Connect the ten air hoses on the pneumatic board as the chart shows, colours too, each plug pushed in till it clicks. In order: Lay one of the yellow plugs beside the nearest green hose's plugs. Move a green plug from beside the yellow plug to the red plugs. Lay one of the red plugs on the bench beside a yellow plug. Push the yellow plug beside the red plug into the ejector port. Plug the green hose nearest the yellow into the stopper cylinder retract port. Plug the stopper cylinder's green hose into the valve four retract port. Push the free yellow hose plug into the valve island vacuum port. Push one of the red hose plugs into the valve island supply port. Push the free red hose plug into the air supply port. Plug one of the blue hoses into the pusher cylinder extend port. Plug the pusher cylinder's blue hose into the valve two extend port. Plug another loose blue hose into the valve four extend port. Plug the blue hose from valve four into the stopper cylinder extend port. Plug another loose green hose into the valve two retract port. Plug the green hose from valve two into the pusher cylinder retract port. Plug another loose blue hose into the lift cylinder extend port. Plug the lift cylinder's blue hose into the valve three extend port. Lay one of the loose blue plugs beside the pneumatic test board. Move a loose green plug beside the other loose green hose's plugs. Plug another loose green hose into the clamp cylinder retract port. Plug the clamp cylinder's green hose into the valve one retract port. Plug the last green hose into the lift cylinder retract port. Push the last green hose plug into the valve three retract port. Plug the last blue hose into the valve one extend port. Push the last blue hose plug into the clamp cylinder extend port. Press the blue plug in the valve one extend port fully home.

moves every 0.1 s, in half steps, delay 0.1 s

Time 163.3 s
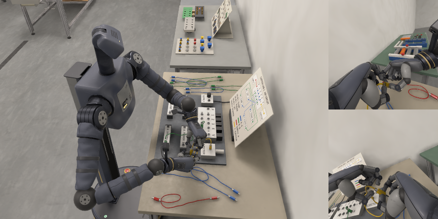C541 R517759468534541585592504461002t518534606i519557608m506545562r490543556l478542551e405747403 L517755469478588457437520575007t517469606i518437608m506456574r490460566l478461559e497758576

Lt500501500i500501500m500500501r501500500l501500500
Lt500498499i500503499m500500499r500500499l501500500
Lt500499501i500499501m500500501r500500501l500500501
Lt500498500i500502500r499500500
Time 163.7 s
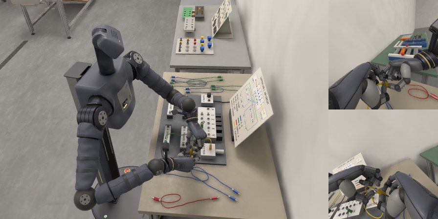C541 R517759468534541585592504461002t518534606i519557608m506545562r490543556l478542551e405747403 L517755469478588457437520575004t517467605i518439607m506456573r490460565l479461559e497758576

Lt500498501i500502501r500500501l500500501
Lt500499500i500502500
Lt501496498i501504498m500500498r500500498l500500498
Lt501493497i501506497m500500497r500500497l501500497
L500504500m500500497r500500497
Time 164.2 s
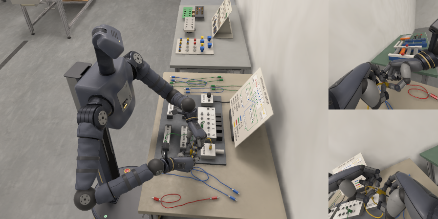C541 R517759468534541585592504461002t518534606i519557608m506545562r490543556l478542551e405747403 L517755469478588457437520575001t518465606i518441607m506456573r490460566l479461559e497758576

L500506497t500497499i500502499m500500497r500500497l501499497
Rt499508497 Lt500495498i500504499m500500497r500500497
L499504498i501504499m500500497r500500497l500500498
Lm500500497r500500497l500500498
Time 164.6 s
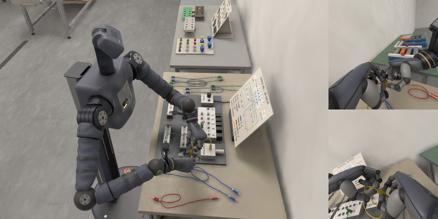C541 R517759468534541585592505461002t518534607i518557608m506545562r490543556l478542551e405747403 L517755469478588457437521575000t518463605i519444606m506456569r490460561l479460555e497759576

Lt501494498i501505498m500500497l500500498
Lm500500497r500499497l500499498
Lm500500497l500499498
hold
Lm500500497r499499499l500499499
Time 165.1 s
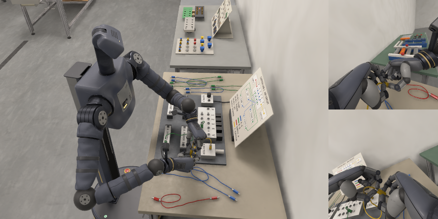C541 R517759468534541585592505461002t517534607i518557608m506545562r490543556l478542551e405747403 L517755469478588457437521575000t518463605i519444607m506456566r490459557l479459552e497759576

hold
hold
Lm500499499r500498499
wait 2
Rt500506498i501493496
Rt500502499i500498499
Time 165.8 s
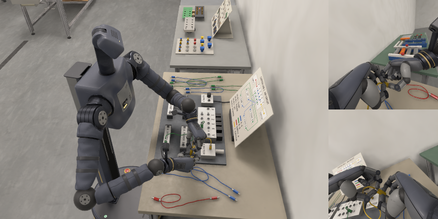C541 R517759468534541585592505461002t517534607i518557608m506545562r490543556l478542551e405747403 L517755469478588457437521575000t518463605i519444607m506455563r490457556l478458551e497759576

Rt500499500i500501500
Rt500497500i500502500
Rt501496500i500503499
Rt500495501i499505500m500500501
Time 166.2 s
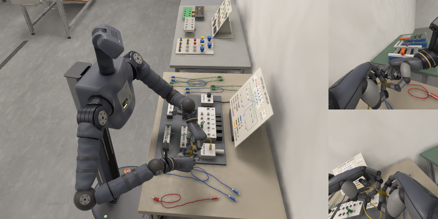C541 R517759468534541585592504461005t517532607i518559608m506545562r490543556l478542551e405747403 L517756469478588457437520575000t518463605i519444607m506455563r490457556l478458551e497759576

Rt500497500i499507500m500499505r500499502l500500503
Rm500498507r500498506l501498505
Rm500498508r500498504l500499503
Rm500500506r500498506l501498504
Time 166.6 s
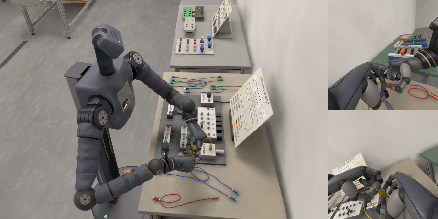C541 R517759468534541585592504461011t517528607i517566608m506543568r490542560l478541555e405747403 L517756469478588457437520575000t518463605i519444607m506455563r490457556l478458551e497759576

R498500497t500499500m500501504r500499505l500499504
R495494486l501499503
R487486470r500500502l500500502
R476476443500502500500m500500501r500500501
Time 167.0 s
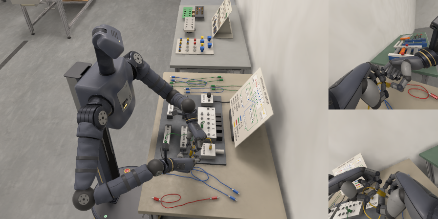C541 R516758466534541585592505461013t517527607i517566608m506544573r490540565l479539559e405745402 L517756469478588457437520575000t518463605i519444607m506455563r490457556l478458551e497759576

R469482426499508506500 L501498504
R471524432499522521500 L510498523503500498500
R474568447498536534500 L521500547506500495500
R476588455499546538500 L535502576511498494500
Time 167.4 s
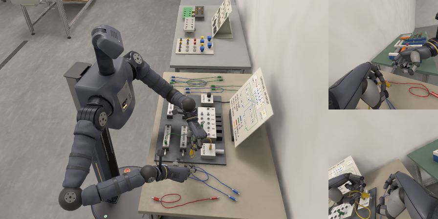C541 R510760452539545580586513451013t517527607i517566608m506544574r490540566l478539559e397733396 L519756472479589459437520575000t518463605i519444607m506455563r490457556l478458551e497758578

R471590462499550536500 L545504596515498493500
R459584469496552531500 L551504607517500492500
R448574474491556524500e455568570 L552504611518500491500
R440558480485558519500e453568581 L552504614518500491500
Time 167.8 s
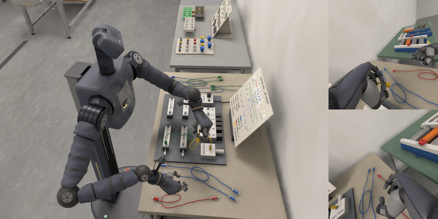C541 R503779443553558562557530424013t517527607i517566608m506544574r490540566l478539559e388746405 L529757493484594468437515576000t518463605i519444607m506455563r490457556l478458551e499754593

R435542487482558516500 L552504614517500489500
R435530494481558517500 L553506616517500489500
R437522500479558519500 L552514611517500492500
R440512503480556520500e506560591 L548538599515500493500
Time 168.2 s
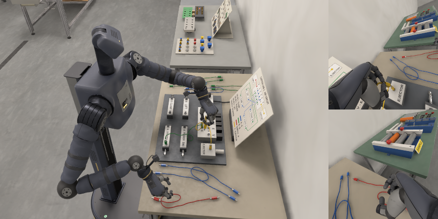C541 R490788439564571529517523404013t517527607i517566608m506544574r490540566l478539559e379759424 L541758519492598481438510578000t518463605i519444607m506455563r490457556l478458551e498747611

R441508505481556522500e521552584 L539566581512500493500
R445508504483556523500e533550583 L526586553509498496500
R448516507485554524500e535548599 L513592528506500498500
R455534507490550523500e523540613 L504578509503500498500
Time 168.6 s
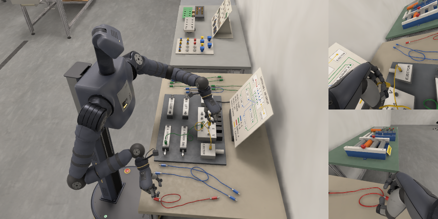C541 R477790438556583493474510404013t517527607i517566608m506544574r490540566l478539559e381770442 L548773534495599488438506578000t518463605i519444607m506454563r490457556l478458551e492745622

R463550508493542520500e517524595 L501552502
R475552507495526514500 L500524500
R488544504498512507500
R497526500 L499500498
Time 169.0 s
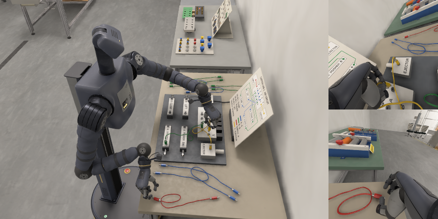C541 R469800439542588477451500413013t517527607i517566608m506544574r490540566l478539559e384776460 L548783535496599489438506578000t518463606i519444607m506454563r490457556l478458551e488748622

R500508500
hold
hold
hold
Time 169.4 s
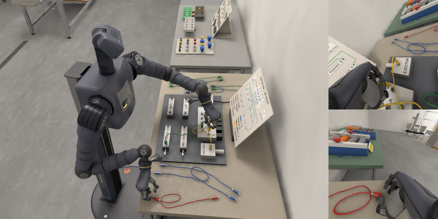C541 R469803439541588476450500414013t517527607i517566608m506544574r490540566l478539559e384776461 L548783535496599489438506578000t518463606i519444607m506454563r490457556l478458551e488748622

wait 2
R505502496503492508500 L499510498517500489500
R510506493508484514500 L498522497533500480500
R512514489509480518500e510502490 L498520494525500483500
R510524487508480517500e506502505 L498514497
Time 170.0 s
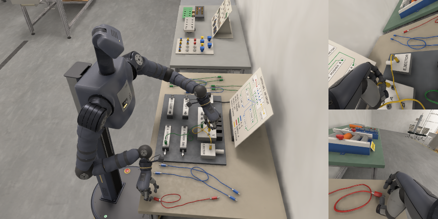C541 R470803438538591481455500411013t517527607i517566608m506544574r490540566l478539559e385776459 L548785535504600501438501579000t518463606i519444607m506454563r490457556l478458551e489749620

R506528495504488509500e500502510 L498510501
R501526502 L500510503
R498518501500500500500 L500510500
R499512498 L499512498
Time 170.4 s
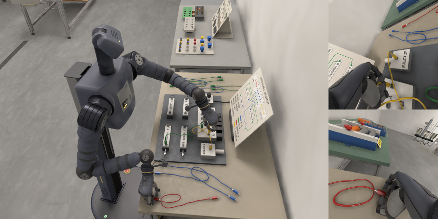C541 R471808437532594488463500407013t517527607i517566608m506544574r490540566l478539559e386776460 L548788535507600505438500579000t518462605i519444607m506454563r490457556l478458551e489750620

L500514500
L500518503
hold
hold
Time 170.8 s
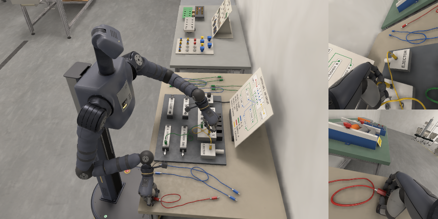C541 R471810437532594488463500407013t517527607i517566608m506544574r490540566l478539559e386776460 L548789535507600505438501579000t518463605i519444606m506454562r490457556l478458551e489750619

hold
hold
L500516503
hold
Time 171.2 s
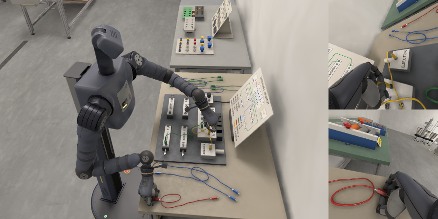C541 R471810437532594488463500407013t517527607i517566608m506544574r490540566l478539559e385776460 L548789535507600505438501579000t518463605i519444606m506454562r490457556l478458551e489750619

R503500500
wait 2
R503500500
hold
Rt500505500i500495500 L500512503t500492497i501507497
L500504503
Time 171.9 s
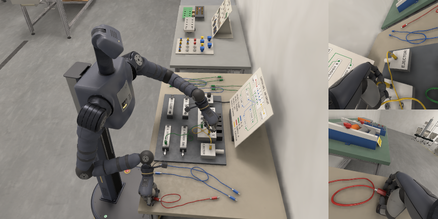C541 R471810437532594488463500407013t517527607i517566608m506544574r490540566l478539559e386776460 L548789535507600505438501579000t518463605i519444606m506454562r490457556l478458551e489750619

Ri501494500 L501494502
Rt500502500i501494500 L501486502
Ri501494500 L500480500
Rt500502500i500494500 L500480500
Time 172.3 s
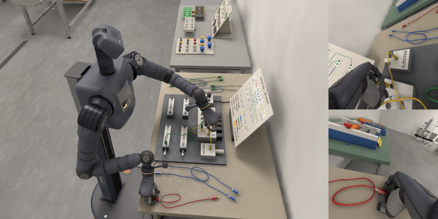C541 R471810437532594488463500407005t517532607i518561608m506544574r490540566l478539559e386776460 L548788535506600505438500579000t518463606i519444607m506454563r490457556l478458551e489750619

Rt500500498i500498498 L500486500
Rt501504497i501496496m500500498r500500498l501500498 L500494500
Rt501507496i501493495m500500497r500500497
Rt501507497i501493496m500500497r500500497l501500497
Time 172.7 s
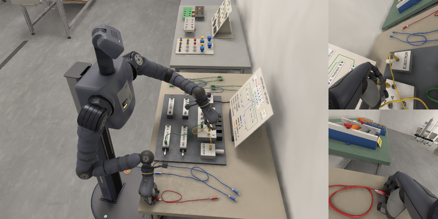C541 R471810437532594488463500407003t517532606i519557608m506544574r490540565l479539559e386776460 L548785535506600505438500579000t518463606i519444607m506454563r490457556l478458551e490749620

Rt501508497i502491496m500500497r500500497
Rm500500497r500500497l501500498
R500496500m500500497r500500497l500500498
R500488500m500500497r500500497l500500498
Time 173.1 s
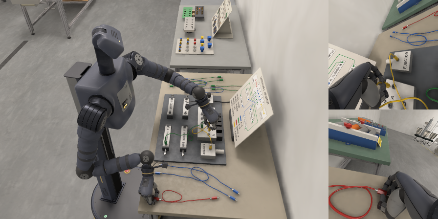C541 R471810437532594488463500407001t518534606i519556608m507544569r490540561l479539556e386776460 L548785535506600505438500579000t518463606i519444607m506454563r490457556l478458551e490749620

R500478500
R500468500m500500497r500501497l500501498
R500464500
R500464500m500500497l500501498
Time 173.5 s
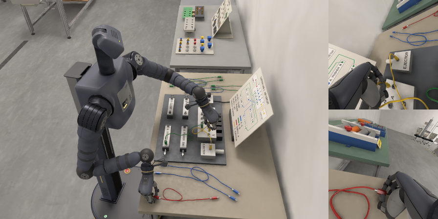C541 R471806437532594488463500407001t518534606i520556608m507544566r490540558l479540553e386776460 L548785535506600505438500579000t518463606i519444607m506454563r490457556l478458551e490749620

R500472500
R500486500m500501498r500501499l500501499e507500492
R500494500
hold
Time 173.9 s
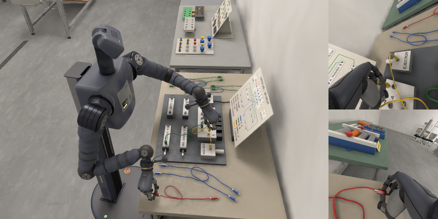C541 R471800437532594488463500407001t518534606i520556608m507544563r490541557l478541551e388777460 L548785535506600505438500579000t518463606i519444607m506454563r490457556l478458551e490749620

R500500500r499502499
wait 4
R497500500
hold
hold
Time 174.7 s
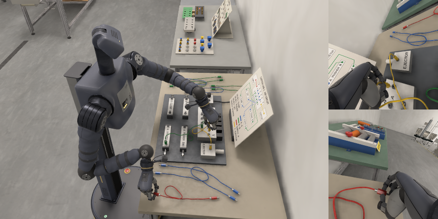C541 R471800437532594488463500407002t518534606i520556608m507545563r490543556l478542551e388777459 L548785535506600505438500579000t518463606i519444607m506454563r490457556l478458551e490749620

hold
R504480502502496499500 L500506500494500499500
R511460502502492493500 L498510501488500501500
R528456504505480484500 L498512501490500500500
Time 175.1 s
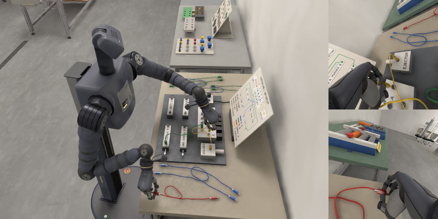C541 R471798437532594488464501407002t518534606i520556608m507545563r490543556l478542551e388777459 L548785535507600504438501579000t518463606i519444607m506454563r490457556l478458551e489749620

R545462506511468474500 L498512501
R554478509517460469500e475486461 L500512500
R560494510520458467500e469480453 L500510500
R564504512523456467500e472480451 L499510498
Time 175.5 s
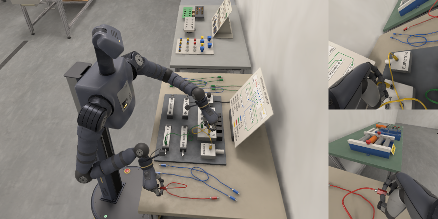C541 R481790439548587504486512402002t518534606i520556608m507545562r490543556l478542551e386775454 L548788535507600499438505579000t518463606i519444607m506454563r490457556l478458551e487750621

R565504513524456469500e482480446 L500512500
R568498516526456468500e492478440 L501512502
R569492518526456468500 L501514502
R568482524524454469500
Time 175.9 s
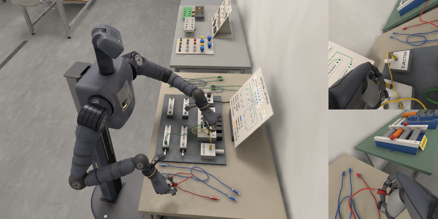C541 R497790444561568540527530409002t518534606i520556608m507545562r490543556l478542551e383771442 L548790535507600499438505579000t518463605i519444607m506454563r490457556l478458551e487750621

R566470528520454467500
R559456538516456465500
R548442546512456463500
R538432554509456463500
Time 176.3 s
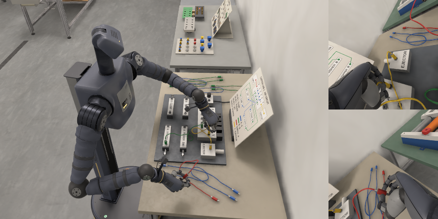C541 R510781453556546569563530428002t518534606i520556608m507545562r490543556l478542551e388766429 L548790535507600499438505579000t518463605i519444607m506454563r490457556l478458551e487751621

R532428556508458461500
R524430552508462464500e543450427
R518438547507466467500e544444429
R511454534506476475500e539450445
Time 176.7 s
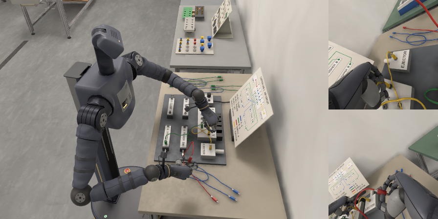C541 R516765465543529586587513452002t518534606i520557608m507545562r490543556l478542551e396758414 L548790535507600499438505579000t518463605i519444607m506454563r490457556l478458551e487751621

R509470521503486485500e530460460
R503486510502492493500e517476477
hold
R502500499
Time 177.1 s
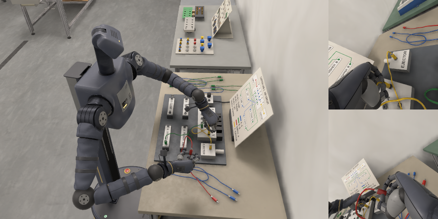C541 R517759470537522590592505461002t518534606i520557608m507545562r490543556l478542551e403750406 L548790535507600499438505579000t518463605i519444607m506454563r490457556l478458551e487751621

hold
R501500502
hold
hold
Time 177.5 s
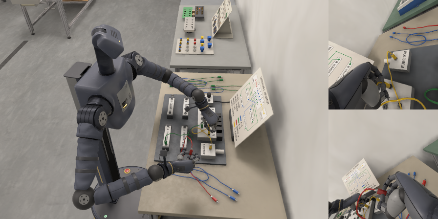C541 R517759470537522590592505461002t518534606i520557608m507545562r490543556l478542551e403750405 L548790535507600499438505579000t518463605i519444607m506454563r490457556l478458551e487751621

hold
hold
Rt502507497i501491494 L501512502
L501520502
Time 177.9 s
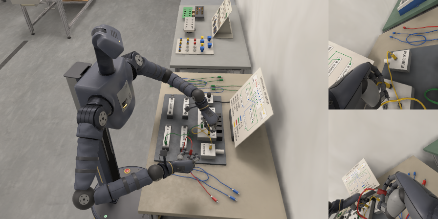C541 R517759470537522590592505461002t518534606i520556608m507545562r490543556l478542551e403750405 L548790535507600499438505579000t518463605i519444607m506454563r490457556l478458551e487751621

L500524503
L500530503
L501534504
L501534504
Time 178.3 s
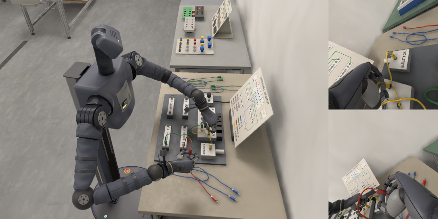C541 R516759470537522590592505461002t519534606i520556608m507545562r490543556l478542551e403750405 L548792535507600499438505579000t518463604i519444606m506454562r490457556l478458551e486751621

L501528504
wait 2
L499528506
hold
L500528503
hold
L501526502
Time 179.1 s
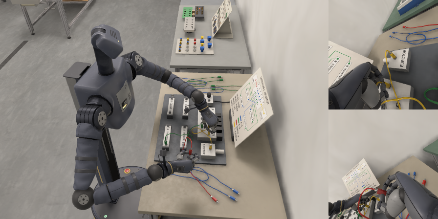C541 R516759470537522590592505461002t519534606i520556608m507545562r490543556l478542551e403750405 L548792535508600498438506579000t518463604i519444605m506454562r490457556l478458551e486751621

L501518502
L501508502
L503500500
L503496500
L501496502
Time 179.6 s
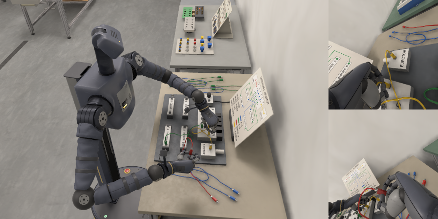C541 R517759470537522590592505461002t519534606i520556608m507545562r490543556l478542551e403750405 L548792535506600499438505579000t518463605i519444606m506454562r490457556l478458551e486751621

L501496502
hold
hold
Lt500493497i501505497m500501501r500500501
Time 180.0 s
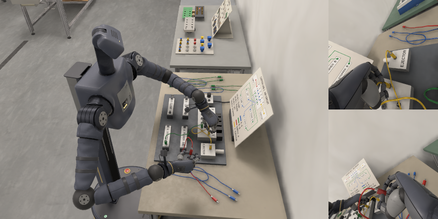C541 R517759470537522590592505461002t519534606i520556608m507545562r490543556l478542551e403750405 L548792535506600500438504579000t518463606i519444607m506454563r490457556l478458551e486751621

Lt500501500i500498499m500500503r500501502l501502502
Lt499509501i499489501m500503507r500501505l501502505
Lt499510499i498487501m500501506r500502505l501502507
Lt499512500i498489501m500500507l500501506
L499502498t499506500i499495500m500499508r500500502
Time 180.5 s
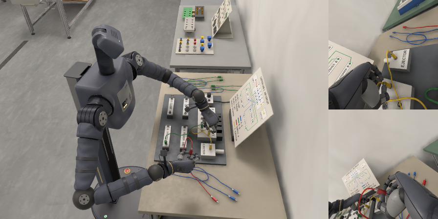C541 R517759470537522590592505461002t519534606i520556608m507545562r490543556l478542551e403750405 L548791535507600499438505579009t517470606i518435608m506457569r490458561l479461556e486751621

Lt500503501m500500508r500500502
Lr500500502
L500498500t499507500i499493500r500500502
L500496500r500500502
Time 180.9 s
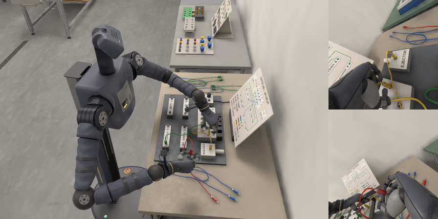C541 R517759470537522590592505461002t519534606i520556608m507545562r490543556l478542551e403750405 L548791535507600499438505579017t517476607i517430608m506456577r490459564l478461559e487751621

L500490500t499506500i499494500m499500500
L500484500t499509508i499489511m499500499r500501501
L500480500t499512515i499490516m500500498r500501501
L498476501t500510514i500493512m500500497
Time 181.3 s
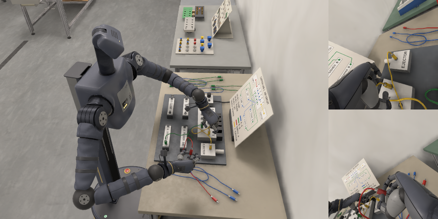C541 R517759470537522590592505461002t519534606i520556608m507545562r490543556l478542551e403750405 L548789535507600499438505579031t516484609i515420612m506456578r490459565l479461559e487750621

L498472501t500505508i500496505
L500466500i500498501
L502462499t500501501
L500458500
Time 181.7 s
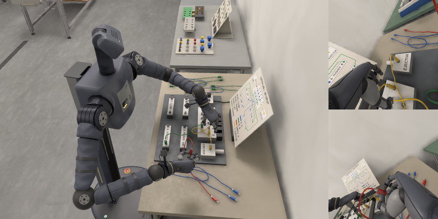C541 R517759470537522590592505461002t519534606i520556608m507545562r490543556l478542551e403750405 L548784535507600499438505579046t516494623i515411624m506456575r490460566l479461559e489749622

L500454500
L500450500
L489444476495500504500
L469436433483498511500
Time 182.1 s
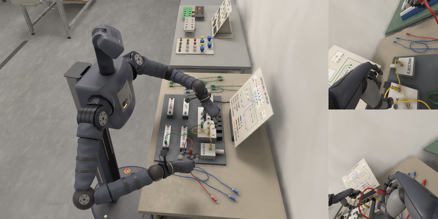C541 R517759470537522590592505461002t519534606i520556608m507545562r490543556l478542551e403750405 L548775535507600499438505579047t516495623i515411624m506456575r490460566l479461559e492746622

L453438402474498512500
L450454395472498513500
L450466395472498513500t500497496i500508489
L450470395472500513500t500490488i501512484
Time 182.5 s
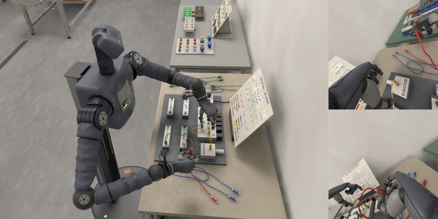C541 R517759469537522590592505461002t519534606i520556608m507545562r490543556l478542551e403750405 L539761516499599483437512576047t516495623i515411624m506456575r490460566l479461559e496749611

L450470395471500512500t500489484i501510486
L451472396471500512500t501490488i502509494
L452472401473502511500t501490494i501509499
L457474410474502509500t501491498i501505500
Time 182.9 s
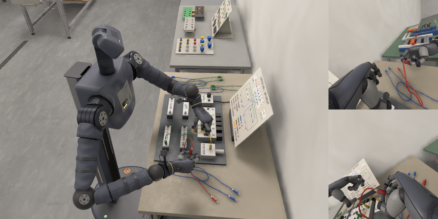C541 R517759470537522590592505461002t519534606i520556608m507545562r490543556l478542551e403750405 L528754493490592463435522573028t516483608i516425608m506456575r490460566l479461559e497756594

L464480427479502509500t501491500i501505500
L473486448485500507500t499503500i500502499
L484490469490500503500t499502499i500505498m501500498r500500498l500500499
L493496488t500500499i500502500m501500500r500499500l500500501
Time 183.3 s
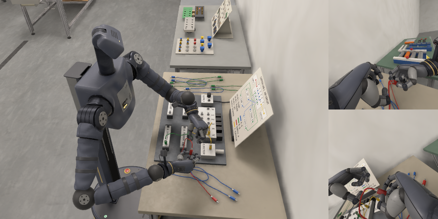C541 R517759469537522590592505461002t519534606i520556608m507545562r490543556l478542551e403750405 L520749476483585450434528570015t517474607i517432608m506456575r490460566l479461559e495760582

Lt501497500r500500501
Lt501496500m500500501r500500501
Lt500499499i500502499l501500500
Lt501496499i501506498m500500497r500500497l501499498
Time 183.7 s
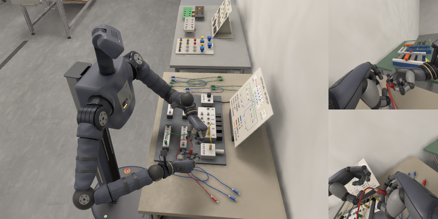C541 R517759470537522590592505461002t519534606i520556608m507545562r490543556l478542551e403750405 L519749474483584448434530569014t517474606i517434608m507456574r490460566l478461560e494761581

Lt500499500i500501500m499500500r500500499l500500499
Lt500496499i500503499m500500499r500500499l500500499
Lt500500501i499497501m500500502r500500502l500500501
Lm500500501r500500501
